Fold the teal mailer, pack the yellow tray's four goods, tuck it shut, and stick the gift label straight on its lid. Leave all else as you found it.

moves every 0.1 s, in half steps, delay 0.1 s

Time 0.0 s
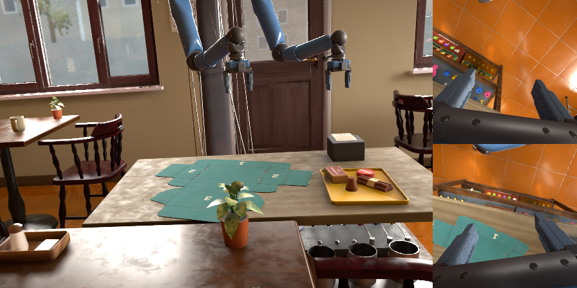C515 R517556673500600500594500533094e470523733 L637567719500600500594500533094e578522771

hold
B501500499
B504500497
B508500495
B511499492
B515499489
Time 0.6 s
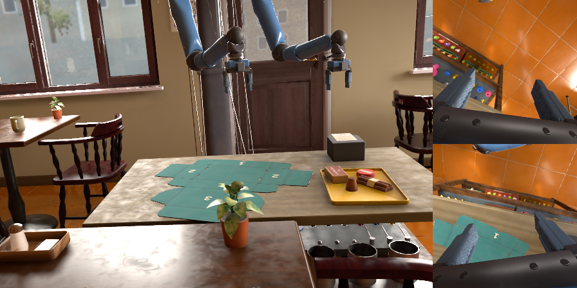C515 R516556671500600500595500532094e470523730 L637567715500600500595500532094e578522767

B519499487
B522499485
B524499482
B527498480
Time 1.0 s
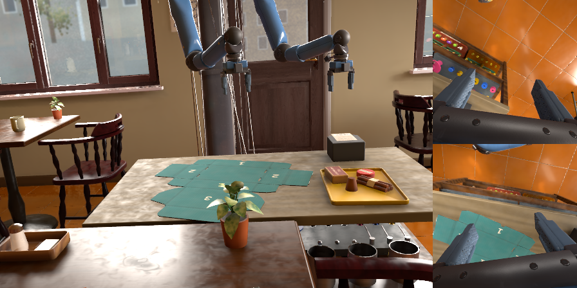C515 R513556661500600500596500528094e470523722 L636567701500600500596500528094e580522754

B529498479
B531498478
B533498476
B535498475
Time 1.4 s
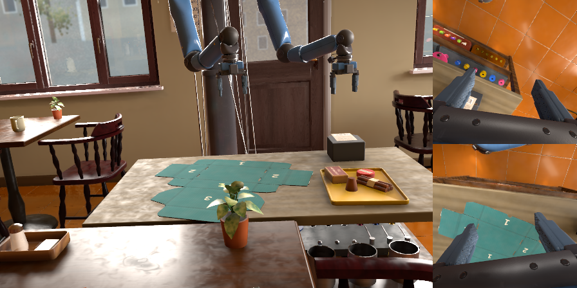C515 R508556648500600500598500522094e469523711 L633567679500600500598500521094e580522735

B536498474
B536498473
B536497473
B536497474
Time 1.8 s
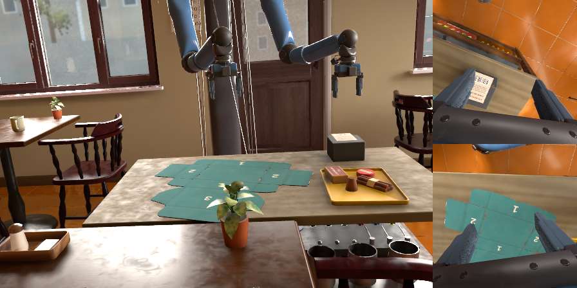C515 R500556631500600500599500513094e466523698 L627567652500600500599500513094e579522712

B535498475
B534498475
B533498476
B532498477
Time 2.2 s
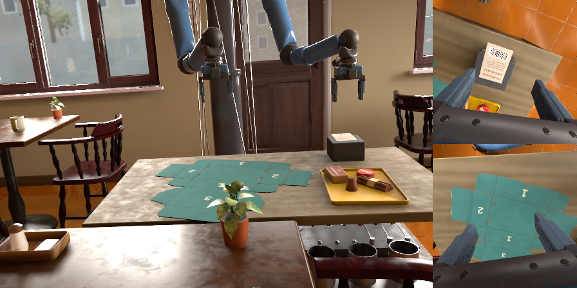C515 R491556616500600500600500506094e463523686 L619567627500600500600500505094e577522691

B529499479
B527499480
B524499482
B522498485
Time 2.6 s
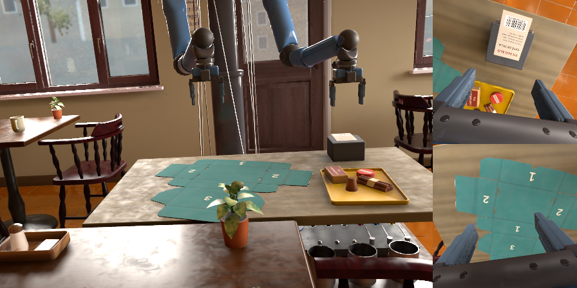C515 R483556605500600500600500499094e460523676 L612567607500600500600500499094e574522675

B518499487
B515499489
B511500491
B508500495
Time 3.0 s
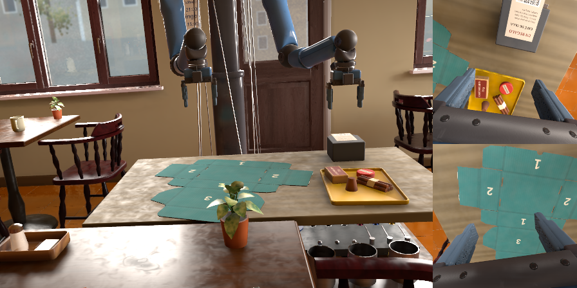C515 R478556598500600500600500495094e457523671 L606567595500600500600500495094e571522665

B504500497
hold
hold
hold
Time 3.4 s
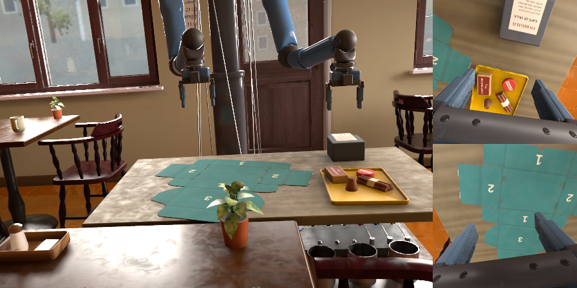C515 R477556597500600500600500494094e457523670 L605567593500600500600500494094e571522664

hold
hold
hold
R493518517495504498460 L477512502500504500460
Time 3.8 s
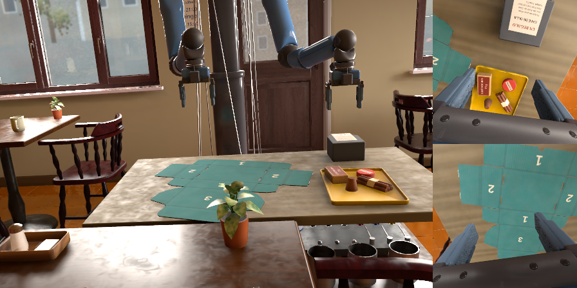C515 R477556597500600500600500494094e457523670 L605567593500600500600500494094e571522664

R486538540490510498460 L452526505500510500460
R476558565497514499460 L427538510500514500460
R470570581507518501500 L410546512500518500500
R468576586507520501500 L403552511500520500500
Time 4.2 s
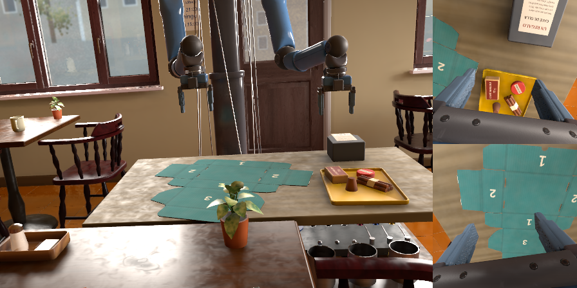C515 R473566607501600497599499486091e453527686 L593574594500600500599500486090e565525670

R469576584503518501460 L404554508498518501460
R470576581500518500460 L406554507498518501460
R471574578500518500460 L409552508500518500460
R475562568500516500460 L424542508501516502461
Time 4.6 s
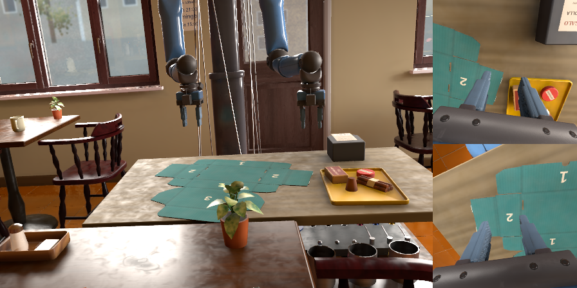C515 R466583625500600500596500472033e448528706 L572586596501600500596499472032e559526676

R482544551500512500500 L444530507499512503500
R491524527 L470516503
hold
hold
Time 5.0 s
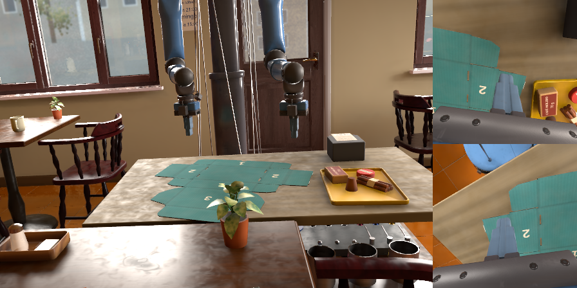C515 R463592635500600500594500465000e446527713 L562591597500600500594500465000e558527677

hold
hold
hold
hold
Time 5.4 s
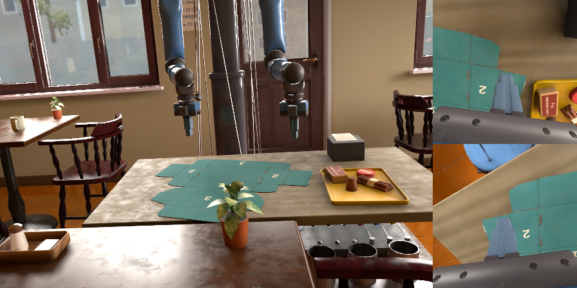C515 R463592634500600500594500465000e446527713 L562592597500600500594500465000e558527677

L498498501
hold
hold
hold
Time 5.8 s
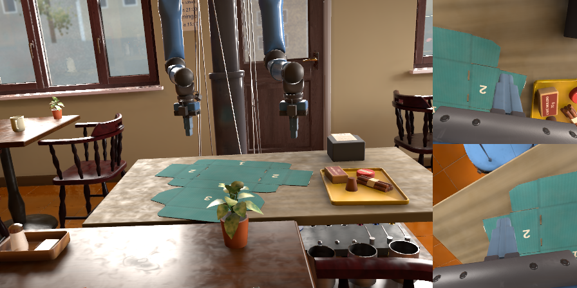C515 R463591634500600500594500465000e446527713 L562591597500600500594500465000e558527677

R500504500 L501504502
R500514500e501516497 L501514502e500516500
R500530500e499534498 L500530500e499534498
R500544500e500542500 L500544500e499542498
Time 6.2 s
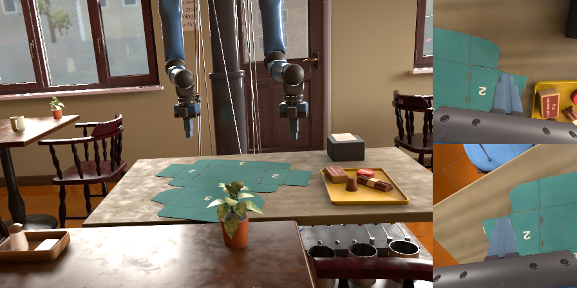C515 R463595634500600500594500465000e446531712 L562595597500600500594500465000e558530677

R500552500e501542497 L499552498e499540498
R500548500e501540497 L500548500e499540498
R500538500e500540500 L500538500e500540500
R501536502e500540500 L500536500e500540500
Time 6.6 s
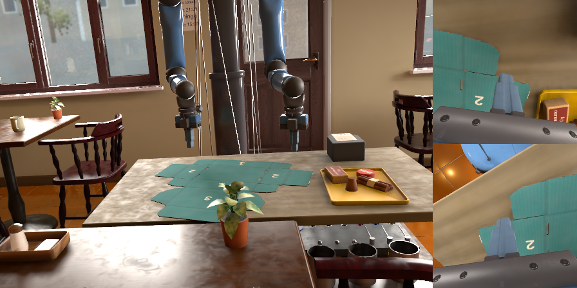C515 R463606634500600500594500465000e446540712 L562606597500600500594500465000e558539677

R499538503e500540500 L500538500e500540500
R500536500e500540500 L500534500e500540500
R500524500e500538500 L500522500e500538500
hold
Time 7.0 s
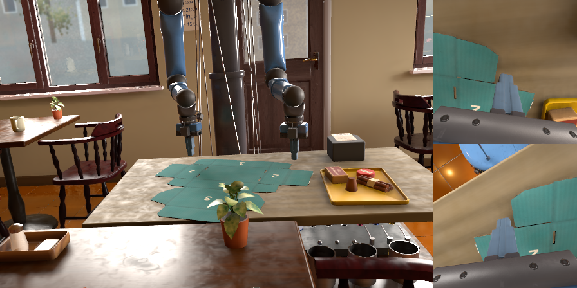C515 R463613634500600500594500465000e446549713 L562613597500600500594500465000e558548677

hold
L501500502
hold
hold
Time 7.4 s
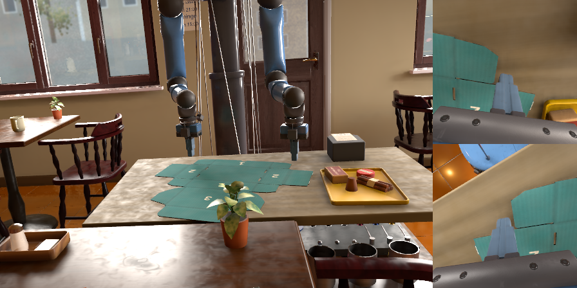C515 R463613634500600500594500465000e446549713 L562613597500600500594500465000e558548677

R500522500502502499500 L498524501
R500542500 L498544501502502499500
R500538500 L498540501
R500526500 L500526500
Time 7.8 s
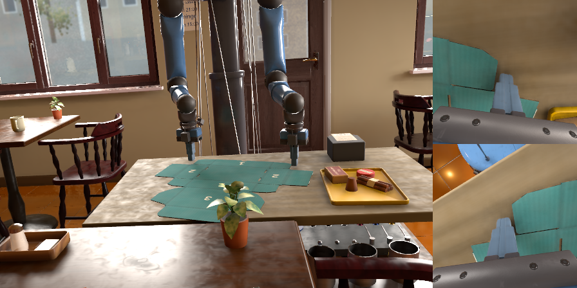C515 R463620634500600501593500464000e447549712 L562620597500600501593500464000e558548676

L501512502
hold
hold
R506504499 L495506504
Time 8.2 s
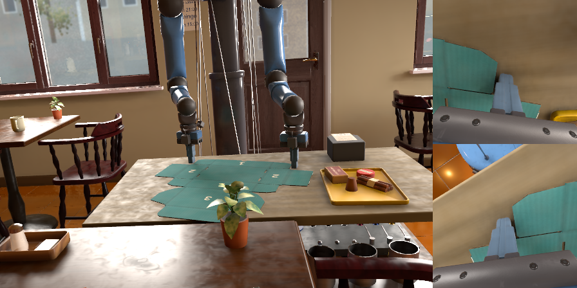C515 R463620634500600500593500464000e447549711 L562620597500600500593500464000e558548676

R512504497 L489504505
R513502496 L487504506
R511502495 L490502507
R506500499500498500500 L493500512500498500500
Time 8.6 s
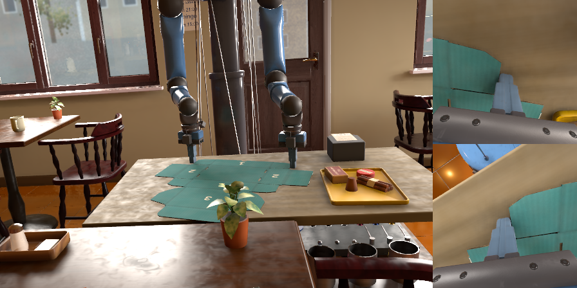C515 R464620634500600500593500464000e446549711 L560620598500600500594500465000e557549677

R502496504500496500500 L497498521500496500500
R496496511499492498500 L498496537501494502500
R493496517499490498500 L496498553501490502500
R488498521499488498500 L495500564501488502500
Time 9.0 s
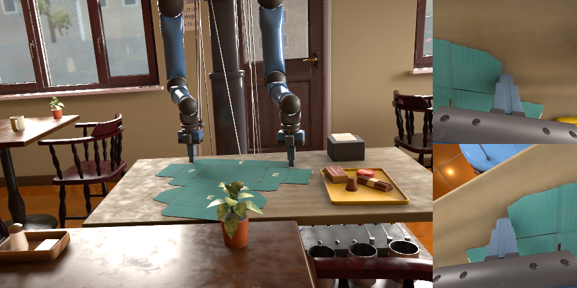C515 R463620636499600501595501469000e446549713 L560620605501600500595499470000e557550685

R489498523499488498500 L493500568501488502500
R490498520499488498500 L493498563501490502500
R491498518499490498500 L494500556503490501500
R494498512499492498500 L496500542503492501500
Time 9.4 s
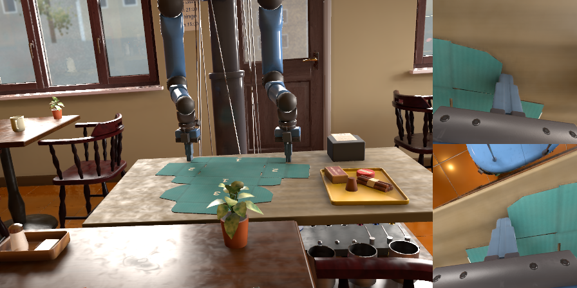C515 R460620641499600500597501477000e445548718 L559620618501600500597499478000e557550698

R499498507 L496500529501496502500
R502494504 L496496515501498502500
R504488500 L496490506
R507478497 L493478503
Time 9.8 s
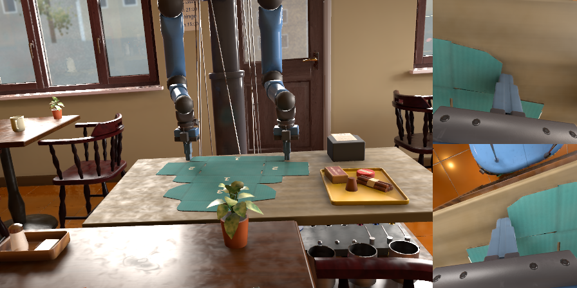C515 R459619642499600500598501479000e445547720 L559619622501600500598499480000e557550701

R509468496 L490468503
R515460495499498498500 L484462503
R522458494 L478460506
R528462493 L472464507
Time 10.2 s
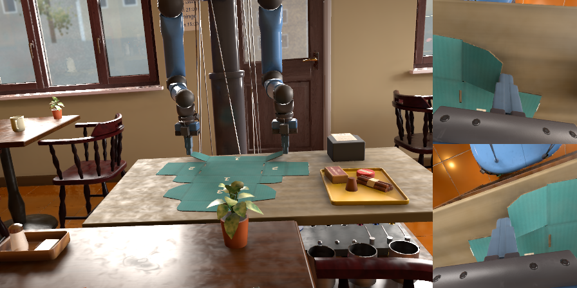C515 R461611642499600501598501480000e445548719 L556611622501600500598499480000e557549702

R530470492 L472470507
R523480493 L478482506
R512494497 L490496503
R486518502 L514520498
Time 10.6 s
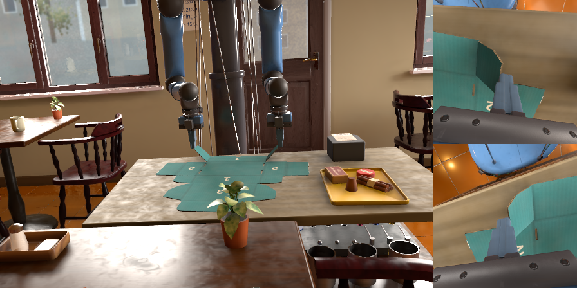C515 R465606641499600500598501480000e444548718 L553606623501600500598499480000e557549703

R465542506 L535542494
R465562506 L535562494
R474566506 L526566494
R485542505 L516542497
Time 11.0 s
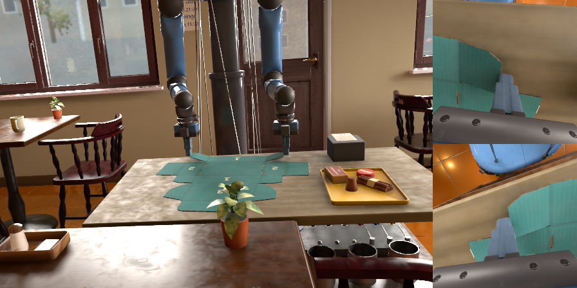C515 R458618642500600500598500480000e446548720 L559618622500600501598500480000e556550701

hold
hold
hold
R507492497 L490492503
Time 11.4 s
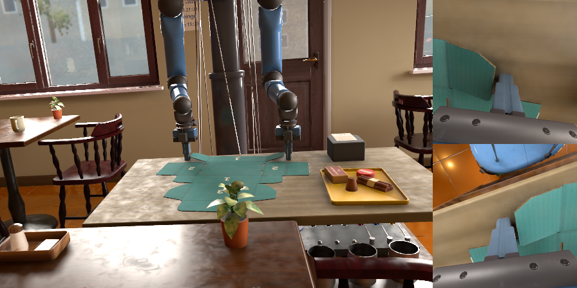C515 R458620643500600500598500480000e446547720 L560620622500600500598500480000e556550701

R514484493 L482482504500498500500
R522470494 L478470504
R526458494 L474460506
R536456492501500497500 L464458508499500503500
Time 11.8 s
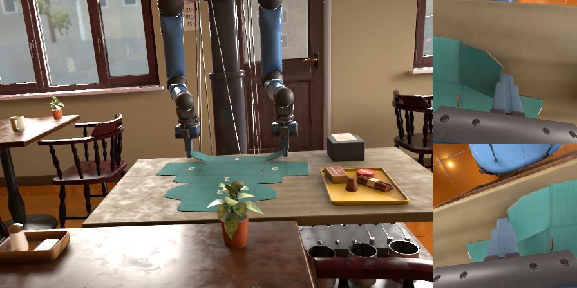C515 R462614641500600500598501480000e445548719 L556613623501600500598499481000e557549702

R544464490500500496500 L458464509500500504500
R549474487498500492500 L452476510502500508500
R554482487497500490500 L448484512503500510500
R557488486497500490500 L443490512503500510500
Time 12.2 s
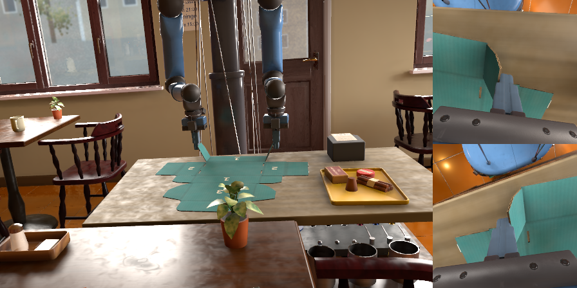C515 R472607639504600500598496480000e444548715 L546607625496600501598504480000e558549704

R560498487497500488500 L437498512503500512500
R557512488498500487500 L442512512503500512500
R549524492498500487500 L452524510502500513500
R539536493497500488500 L461536507502500513500
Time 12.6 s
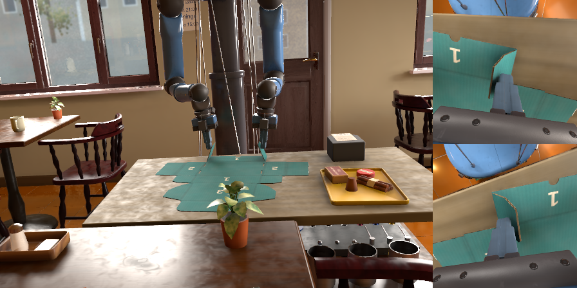C515 R484609637513599498597487480000e444549711 L533609627488599503597512480000e559549703

R531542494497500488500 L469542506502500513500
R520538495497500490500 L479538503503500510500
R510530497498500492500 L490530503502500508500
R502518499 L498516501
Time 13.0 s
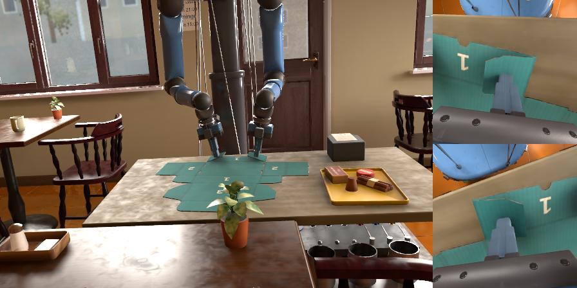C515 R489617636520598496596480481000e444549710 L528617628480598504596520481000e559549703

R498502501 L502502499
R490476503503500505500 L510476497499500494500
R478452506503500512500 L522452496497500488500
R460446508503500516500 L540446492498500486500
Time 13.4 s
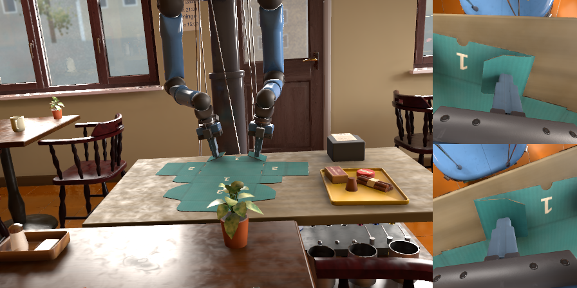C515 R487613636516599497597483480000e444549710 L531613628484599503597516480000e559549703

R440454513503500516500 L559454489497500484500
R434474514502500514500 L566474486497500484500
R435494509502500513500 L561496484498500487500
R448506480502500508500 L540506463498500492500
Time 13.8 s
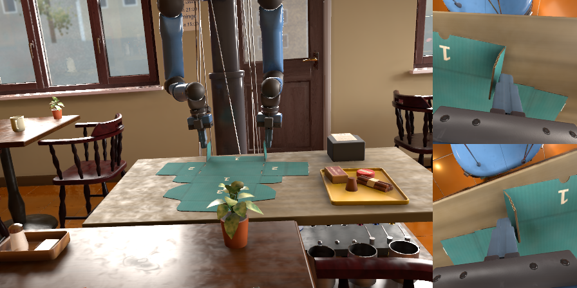C515 R473606639506600499598494480000e444548715 L544607625495600501598505480000e558549703

R461510450503500505500 L516508437
R458514416 L508512405501500497500
R448516396 L508516383500500496500
R445516389500500504500 L508516374
